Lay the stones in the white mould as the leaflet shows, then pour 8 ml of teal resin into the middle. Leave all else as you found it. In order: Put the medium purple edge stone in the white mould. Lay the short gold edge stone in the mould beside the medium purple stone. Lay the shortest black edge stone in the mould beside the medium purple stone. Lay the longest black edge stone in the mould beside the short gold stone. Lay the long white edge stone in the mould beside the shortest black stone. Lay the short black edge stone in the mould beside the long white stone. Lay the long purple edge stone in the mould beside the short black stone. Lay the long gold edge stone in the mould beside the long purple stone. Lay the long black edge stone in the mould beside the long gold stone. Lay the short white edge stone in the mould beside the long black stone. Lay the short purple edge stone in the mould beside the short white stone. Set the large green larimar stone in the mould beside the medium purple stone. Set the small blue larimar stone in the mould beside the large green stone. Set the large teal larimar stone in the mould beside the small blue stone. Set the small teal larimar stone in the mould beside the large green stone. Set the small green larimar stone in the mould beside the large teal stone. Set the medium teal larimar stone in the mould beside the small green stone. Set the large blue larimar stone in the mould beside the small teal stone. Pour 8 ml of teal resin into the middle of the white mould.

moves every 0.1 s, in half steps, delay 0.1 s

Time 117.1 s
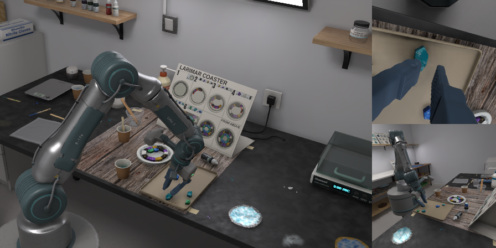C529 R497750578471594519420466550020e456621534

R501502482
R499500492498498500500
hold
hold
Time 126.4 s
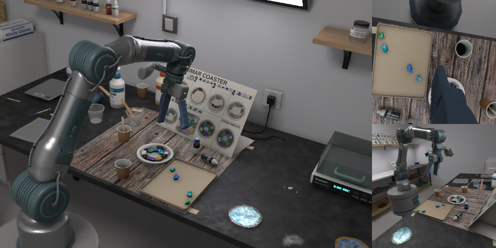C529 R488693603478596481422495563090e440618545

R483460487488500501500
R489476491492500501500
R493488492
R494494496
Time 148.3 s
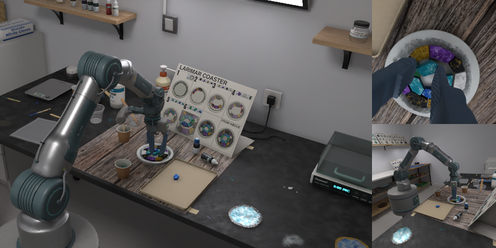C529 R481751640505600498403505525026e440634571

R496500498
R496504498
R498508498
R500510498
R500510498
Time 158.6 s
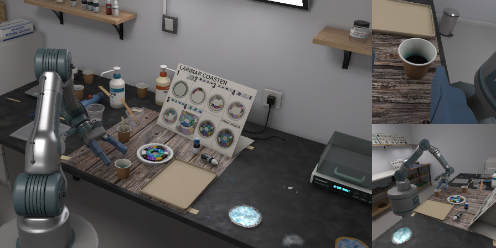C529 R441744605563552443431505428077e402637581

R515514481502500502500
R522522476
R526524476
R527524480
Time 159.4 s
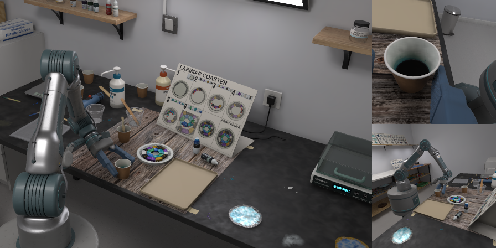C529 R449752599563553443431505428077e407638583

R504500498
hold
hold
R500498498500500500483
hold
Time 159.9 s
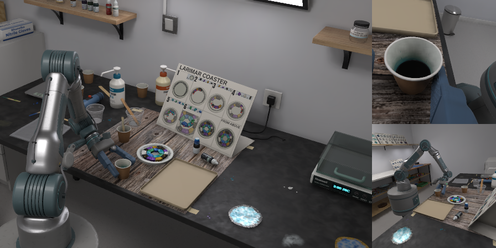C529 R449752599563553443431505428077e407638583

hold
hold
R502496498500500500491
R504496500
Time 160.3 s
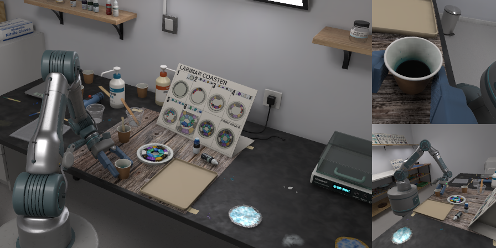C529 R449752599563553443431505428058e407638583

R506498504
hold
hold
hold
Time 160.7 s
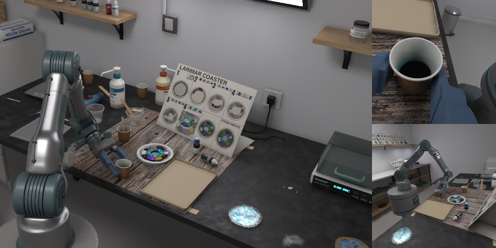C529 R450752599563553443431505428053e408639583

hold
hold
hold
R502498498
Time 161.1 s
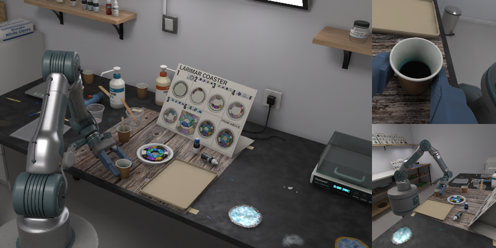C529 R450752599563553443431505428052e408639583

hold
hold
hold
hold
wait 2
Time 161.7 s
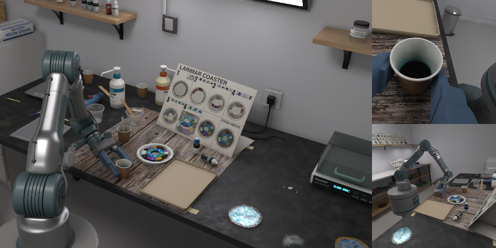C529 R450752599563553443431505428052e408639583

hold
hold
R500494498
R500490498
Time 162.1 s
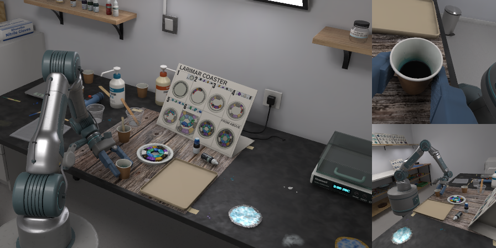C529 R450752599563553443431505428052e408639583

R500480498
R502472498
R502470498
R500474498
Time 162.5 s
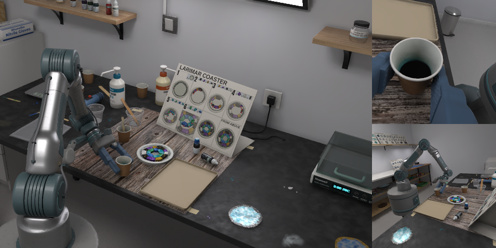C529 R451747599563553443431505428052e408636581

R500482498
R500488498
hold
hold
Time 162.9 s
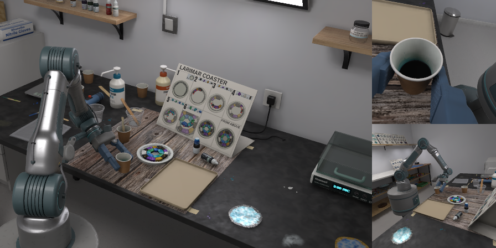C529 R450744599563553443431505428052e408634579

hold
R505494512504500504500
R512490525509500507500
R519488541513500513500
R524488555515500517500
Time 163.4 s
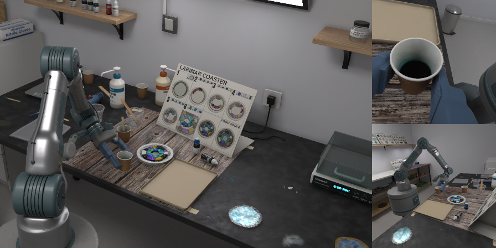C529 R451743602561556445431505428052e409633578

R529488570519500521500
R533492578524500522500
R533496580524500522500
R534498582524498522500
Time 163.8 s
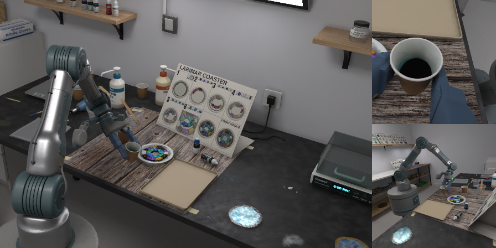C529 R457742617551572453430504429052e415632577

R534502582526498524500
R533502580526500524500
R529504572521500521500
R524508561519500517500
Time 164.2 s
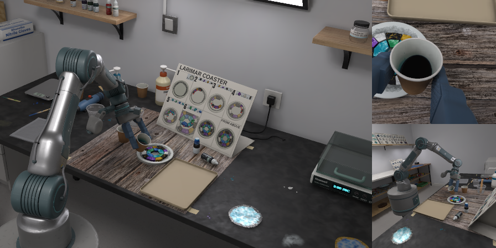C529 R465742635537587467429504430052e422635578

R517508545515500513500
R512506531511500509500
R507504520508498505500
R503502510
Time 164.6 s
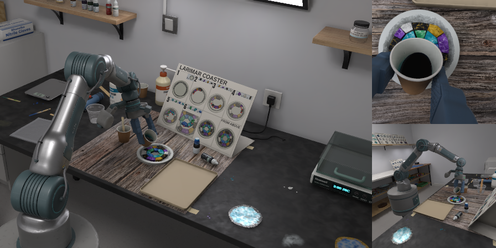C529 R469744646527593476428503430052e428639580

R500500502502500500500
hold
R500498498502500500500
hold
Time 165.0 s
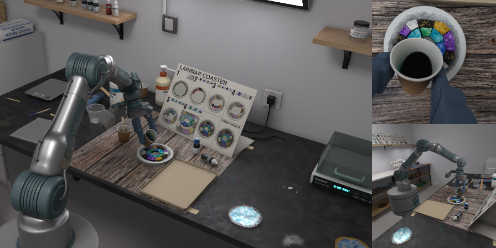C529 R470744647527594478429504430052e428639581

hold
R498496496506500506500
R498496496513502515500
R502496494520502523500
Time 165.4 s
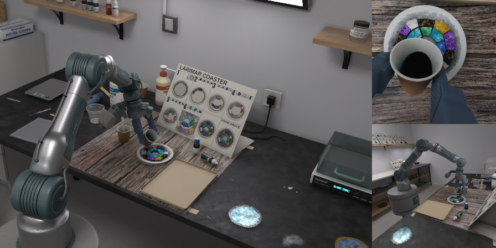C529 R470744647525595480429504430052e428638579

R504500494526500526500
R504500494528500528500
R500498496526500528500
R498498498522500523500
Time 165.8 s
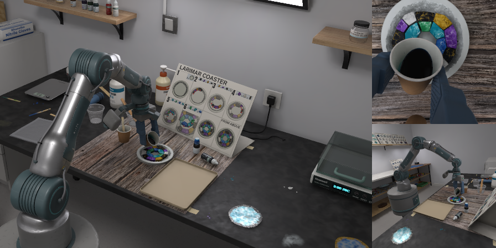C529 R470745646507600497428503431052e434633572

R500500498517500517500
R500498500511500511500
R498498498504500506500
R496498498502500502500
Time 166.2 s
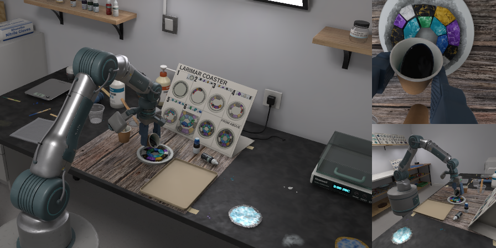C529 R471745646493599510428502431052e438631568

hold
R500496498
hold
hold
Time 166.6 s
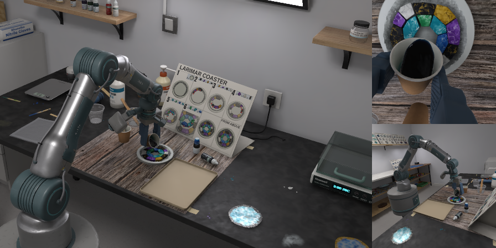C529 R470745646492599511428502431052e438630568

hold
hold
hold
hold
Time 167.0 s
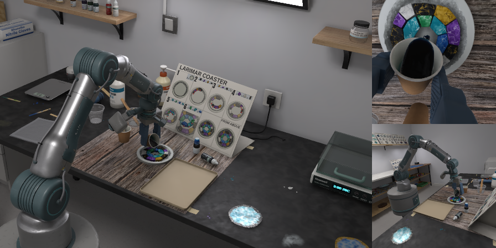C529 R471745646492599511428502431052e438630568

hold
hold
hold
hold
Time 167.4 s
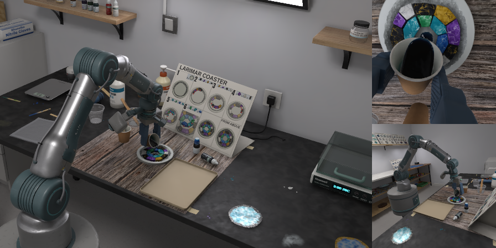C529 R471745646492599511428502431052e438630568

R498496500
hold
hold
hold
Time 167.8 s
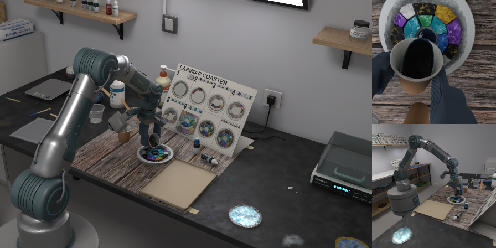C529 R470745646492599511428502431052e438630568

hold
hold
hold
hold
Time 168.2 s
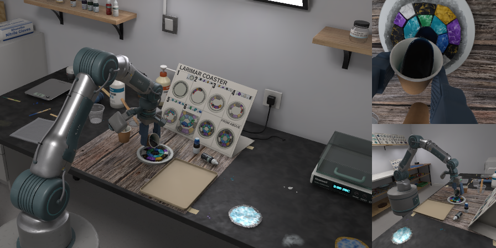C529 R470745646492599511428502431052e438630568

hold
R498496498502500502500
hold
hold
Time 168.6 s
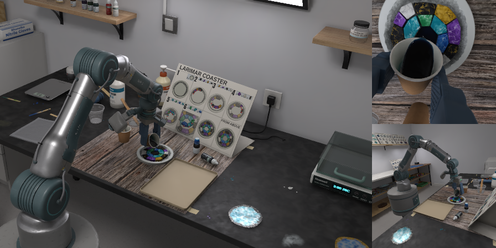C529 R470745646492599511428502431052e438630567

R498498498
hold
hold
hold
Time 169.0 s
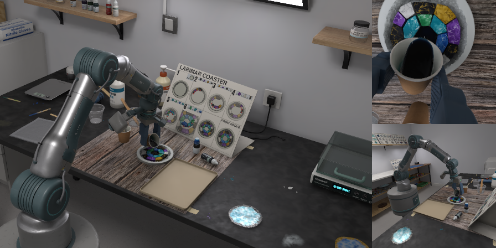C529 R470745646492599511428502431052e438630567

hold
hold
hold
hold
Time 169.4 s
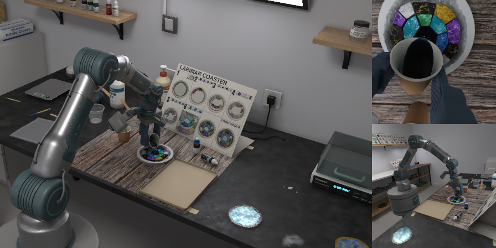C529 R470745646492599511428502431052e438630567

hold
hold
hold
hold
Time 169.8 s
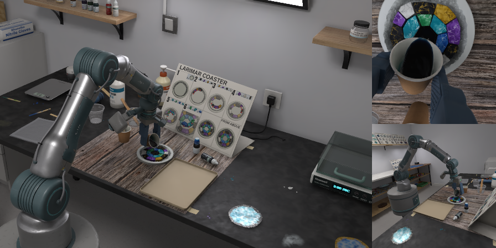C529 R470745646492599511428502431052e438630567

hold
R498496498496500496500
R498496498491500491500
R498496500485500485500
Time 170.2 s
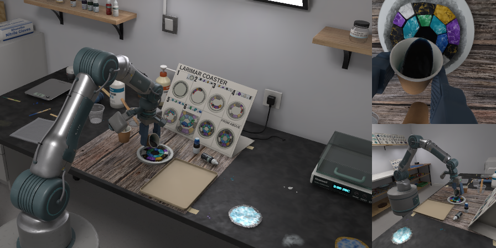C529 R470745646492599510428502431052e438630568

R498496498481500479500
R498494500478500475500
R494494500474500474500
R494496502474500472500
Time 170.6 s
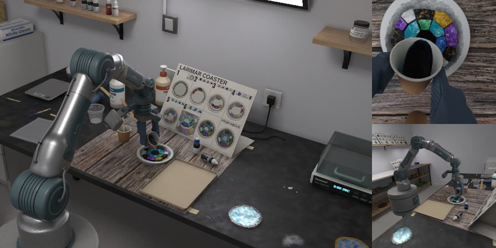C529 R470744646506600497428502431052e434633572

R496496504476498472500
R498496502478498475500
R498496500483500481500
hold
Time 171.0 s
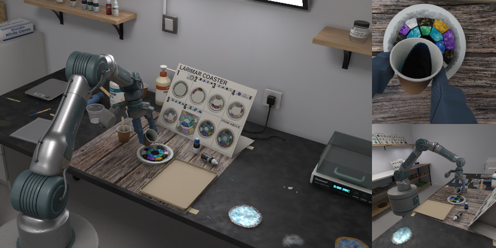C529 R469744647525594479429504430052e428639580

R500498496498500496500
hold
hold
hold
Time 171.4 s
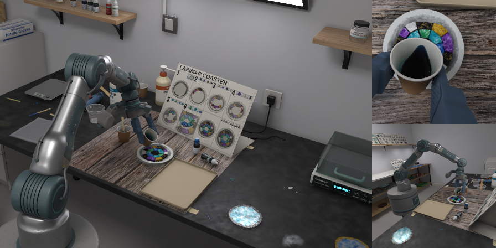C529 R469744647530592475429504430052e427640582

hold
R498490498
R498484496498500500500
R495482486496500498500
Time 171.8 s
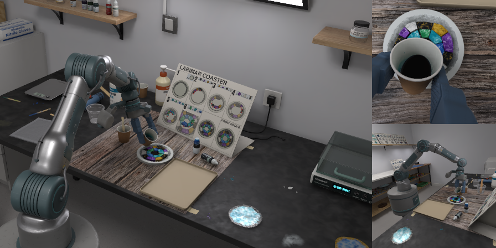C529 R469744647530592475429504430052e427640582

R490488473494500494500
R481492455489500489500
R474494442485500483500
R469496430481500481500
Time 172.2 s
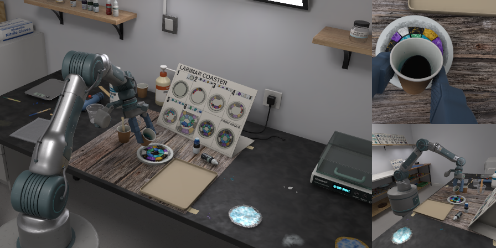C529 R467741641534589471429504430052e425637580

R467500420479500479500
R466504414478500477500
R466506414478500477500
R466508416478500477500
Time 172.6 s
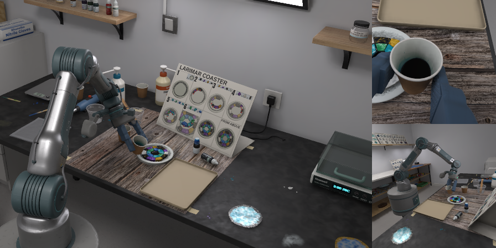C529 R460742625547578459430505429052e417633578

R466512416476500478500
R469514426479500481500
R474512438483502485500
R481510451487502489500
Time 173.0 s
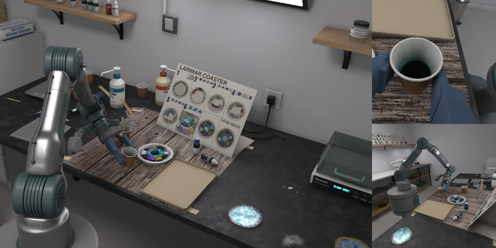C529 R453745608559562448431505428052e411634579

R486510465491502491500
R493508478494500494500
R495506486496500498500
R497508492
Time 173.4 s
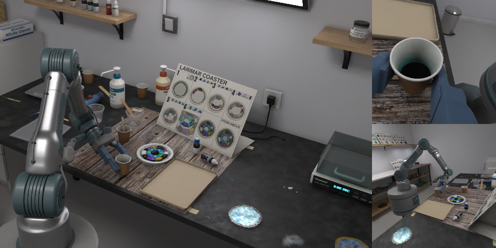C529 R450747600563553444431505428052e408636581

R500512496
R502512498
R500510500
R500506500
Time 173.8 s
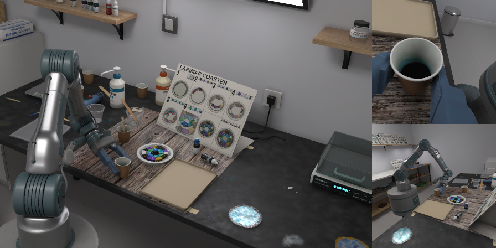C529 R450750599563553443431505428052e408638582

R500502498
hold
hold
hold
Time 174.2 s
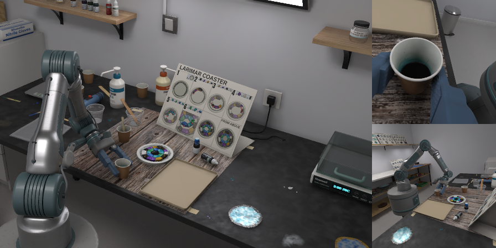C529 R450751599563553443431505428052e408638583

hold
hold
R502500498
hold
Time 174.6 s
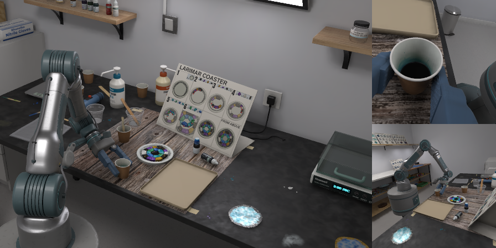C529 R450751599563553443431505428052e408638583

hold
hold
hold
hold
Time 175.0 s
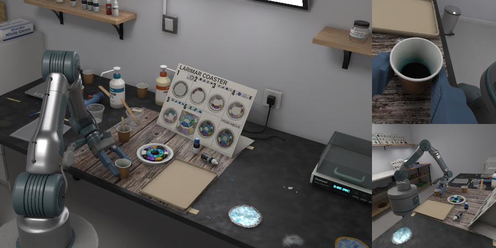C529 R450751599563553443431505428052e408638583

hold
hold
hold
R500478500
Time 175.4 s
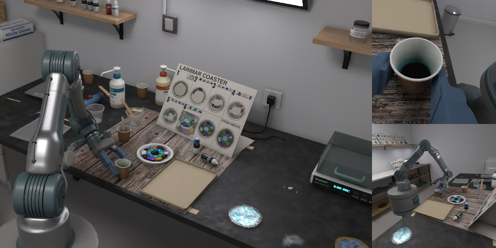C529 R450751599563553443431505428052e408638583

R502460502
R505462510504500504500
R508474524509500507500
R511478543513500511500
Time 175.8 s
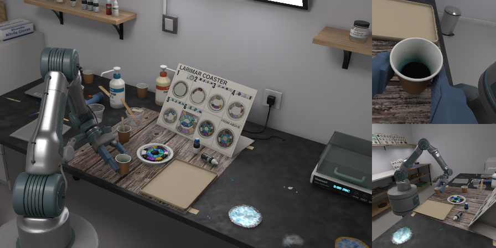C529 R450746601562555444431505428052e408635580

R514478559515500515500
R517480573519500521500
R519484581522500523500
R519488575521500521500
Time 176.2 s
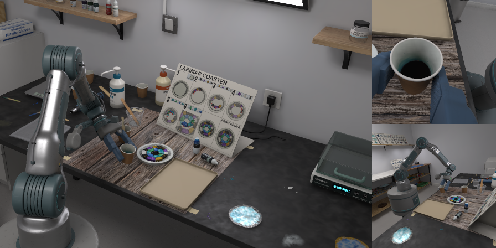C529 R453741613555567451430504429052e412632577

R516496563519500517500
R511500547515500513500
R508502534511500509500
R505502520508500505500
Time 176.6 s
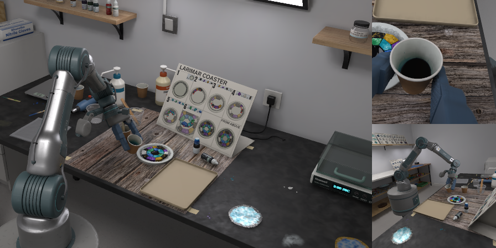C529 R456740628545580460429504430052e416633577

R503502510
R500500504502498502500
hold
hold
